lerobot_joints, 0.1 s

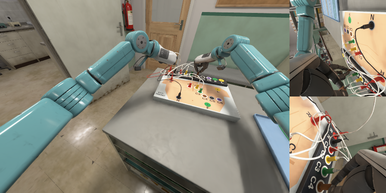R joints 94 30 -49 43 67 -65 -52, 766 -347 91, 31 -29 -91, 68 73 0, 0, tips 14 37 124, 16 55 126, 6 44 68. L joints 94 0 -55 62 75 -52 -81, 686 -124 178, 78 -30 -55, 36 93 0, 0, tips 15 -36 124, 16 -58 125, 6 -45 63. Torso joints 193. Base. Head 0 43. Camera 200 1 391, 73 0 -68, 0 -100 0
{"right_j1.pos": 94.2, "right_j2.pos": 30.4, "right_j3.pos": -48.8, "right_j4.pos": 43.2, "right_j5.pos": 66.9, "right_j6.pos": -64.9, "right_j7.pos": -51.8, "right_grip.pos": 0, "right_thumb_x.pos": 14.0, "right_thumb_y.pos": 37.4, "right_thumb_z.pos": 124.4, "right_index_x.pos": 16.1, "right_index_y.pos": 55.0, "right_index_z.pos": 125.8, "right_middle_x.pos": 6.0, "right_middle_y.pos": 43.8, "right_middle_z.pos": 68.0, "left_j1.pos": 93.7, "left_j2.pos": 0.1, "left_j3.pos": -55.0, "left_j4.pos": 61.6, "left_j5.pos": 75.3, "left_j6.pos": -51.9, "left_j7.pos": -81.0, "left_grip.pos": 0, "left_thumb_x.pos": 15.3, "left_thumb_y.pos": -35.9, "left_thumb_z.pos": 124.2, "left_index_x.pos": 16.3, "left_index_y.pos": -57.7, "left_index_z.pos": 125.1, "left_middle_x.pos": 6.4, "left_middle_y.pos": -45.1, "left_middle_z.pos": 62.8, "t1.pos": 193.1, "forward.pos": 0.0, "left.pos": 0.0, "turn_left.pos": 0.0, "pan.pos": 0.0, "tilt.pos": 43.0}

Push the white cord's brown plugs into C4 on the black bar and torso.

{"right_j1.pos": 93.0, "right_j2.pos": 30.5, "right_j3.pos": -48.8, "right_j4.pos": 42.7, "right_j5.pos": 66.9, "right_j6.pos": -64.3, "right_j7.pos": -52.4, "right_grip.pos": 0, "right_thumb_x.pos": 15.6, "right_thumb_y.pos": 45.0, "right_thumb_z.pos": 122.4, "right_index_x.pos": 17.6, "right_index_y.pos": 48.3, "right_index_z.pos": 123.7, "right_middle_x.pos": 6.0, "right_middle_y.pos": 43.7, "right_middle_z.pos": 65.8, "left_j1.pos": 93.8, "left_j2.pos": -0.2, "left_j3.pos": -54.9, "left_j4.pos": 61.1, "left_j5.pos": 75.4, "left_j6.pos": -52.0, "left_j7.pos": -81.3, "left_grip.pos": 0, "left_thumb_x.pos": 16.6, "left_thumb_y.pos": -46.1, "left_thumb_z.pos": 120.9, "left_index_x.pos": 17.7, "left_index_y.pos": -48.2, "left_index_z.pos": 122.0, "left_middle_x.pos": 6.4, "left_middle_y.pos": -45.1, "left_middle_z.pos": 62.7, "t1.pos": 192.5, "forward.pos": 0.0, "left.pos": -0.1, "turn_left.pos": 0.0, "pan.pos": 0.2, "tilt.pos": 42.9}
